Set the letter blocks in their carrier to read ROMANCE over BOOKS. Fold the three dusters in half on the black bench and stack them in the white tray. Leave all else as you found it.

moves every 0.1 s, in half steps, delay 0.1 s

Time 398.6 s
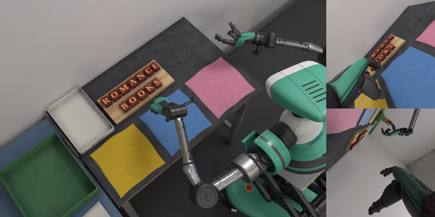C563 R558830512422497562440478423096t515488623i524605624m506606625r490540566l479539560e691860501 L488844416491599495553500416058t514490624i524417626m506417625r490460566l479461560e527829323

R465536406424482447500e433472519
R481534397434482445500e435468519
R497528394444484444500e439464514
R511524397454486443500e443462512
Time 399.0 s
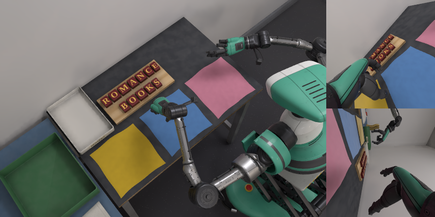C563 R550841492427558536436461434096t515488623i524605624m506606625r490540566l479539560e677854505 L488844416491599495553500416058t514490624i524417626m506417625r490460566l479461560e527828323

R523516402462486445500e446460508
R532516412470488446500e452464505
R537510423478490449500e456464501
R539506433485492455500e462466501
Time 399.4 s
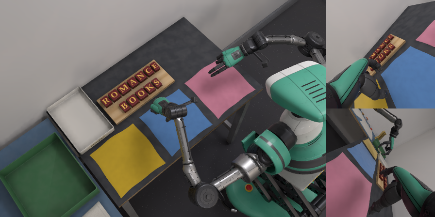C563 R556848470457590510427472438096t515488623i524605624m506606625r490540566l479539560e665846507 L488844416491599495553500416058t514490624i524417626m506417625r490460566l479461560e527829323

R540502445489494459500e468468500
R537502457493496464500e472472498
R532500468496496470500e478476498
R526500476498498478500
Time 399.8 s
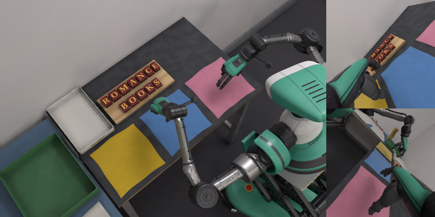C563 R566849458487599501423490437096t515488623i524605624m506606625r490540566l479539560e658840507 L488844416491599495553500415058t514490624i524417626m506417625r490460566l479461560e527829323

R519500483499498484500
R511498489499498490500
hold
hold
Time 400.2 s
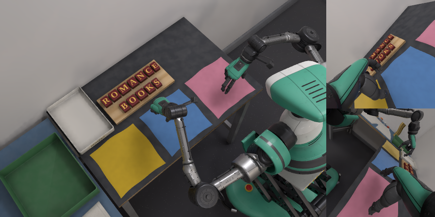C563 R571850454500600500423500436096t515488623i524605624m506606625r490540566l479539560e656837507 L488844416491599495553500415058t514490624i524417626m506417625r490460566l479461560e527829323

hold
R500502498t500505501i500492501m500495500 L509500509500506500500t501496500i500504500m500504500
R500504498t500510501i500486501m500489500 L515502519500512500500t501495500i500502500m500503500r500500499l500500499
R500508496t500511501i500486501m500488500 L524504530500518498500t500498500r499500500l500500499
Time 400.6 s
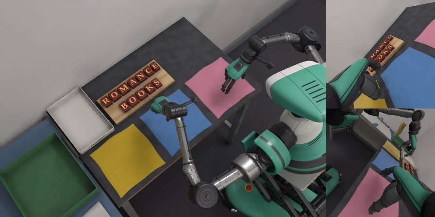C563 R571850454500600500423500436096t515491624i524600625m506604625r490540566l479539560e655837507 L489844417491599495551500414055t515489625i524418626m506419626r490460566l479461560e526829323

R502510496t500513500i500489500m500488500 L533506538500524498500t500497500i500502500m500502500r500500499
R502512496502500498500t500512500i500489500m500488500 L535506544500528498500t500491499i500506499m500505499r500500498l500500499
R502514496t500513500i500490500m500488500 L537506547500530498500t500497500i500502500m500502500r501500500l500500501
R500514494t500506500i500496500m500490500 L537506547500530498500t500501500m500499500r500500501
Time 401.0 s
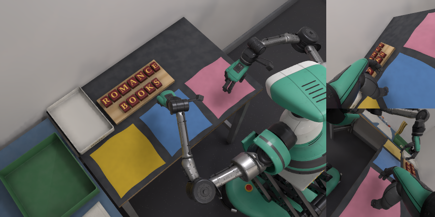C563 R571852453501600501423501436065t515506624i524584626m506588625r490540566l479539560e655838507 L496846426492600496534499406044t515482624i524423625m506423625r490460565l478461559e524827327

R500514494t500505500i500497500m500495500 L537506545500528496500
R502512496t500499500i500499500m501500500 L537506545500528496500t500503500i500499500
R502512496t500509499i499494499m500497499r500501499l500501499 L537506547500530498500
R502512496502500498500t500501500i500499500m500498500 L537506547502530498500e486488533
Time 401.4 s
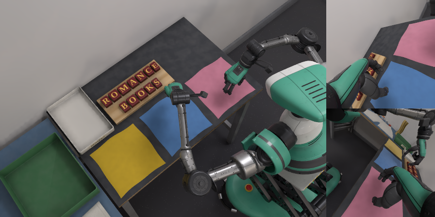C563 R571855452501600501423501436054t515511624i524580626m506581625r490540566l479539560e655839506 L504847436493600497513498401049t515485624i524421626m506421625r490460566l478461560e521825334

R500512496t500507500i500496500m500496500r500500499 L537506545502528498500e486486533
R500512496t500499500i500502500m500500501r500500501 L537506545500528498500e489486537
R502516496t500499500m500501500r500500501l500500501 L537508547500530498500
R502514498 L537506547500530496500
